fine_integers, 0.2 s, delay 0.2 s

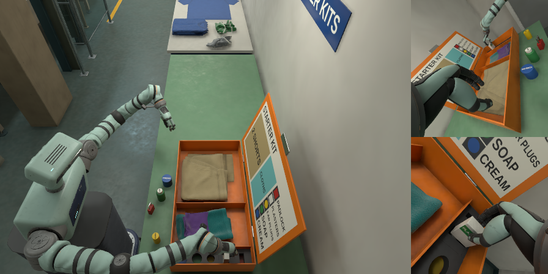R 772 -183 104, 2 0 -100, 100 1 2, 18, tips 13 23 104, 18 54 105, 3 53 106. L 490 419 242, 16 -20 -97, -62 74 -26, 32, tips 13 -17 104, 18 -62 105, 3 -62 105. Base. Camera 677 -549 1238, 1 67 -74, 100 0 0
77229,-18349,10433,22046,22170,149,1788,1258,2280,10429,1804,5351,10537,312,5305,10561,48987,41865,24223,-10306,28560,-3771,3222,1290,-1695,10432,1812,-6168,10514,333,-6186,10542,0,0,0

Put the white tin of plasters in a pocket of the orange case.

77456,-18461,9760,21670,22370,317,339,1359,3080,10229,1779,4929,10413,332,4981,10425,48996,41876,24211,-10309,28566,-3764,3231,1284,-1675,10437,1816,-6173,10512,340,-6197,10512,-17,4,2
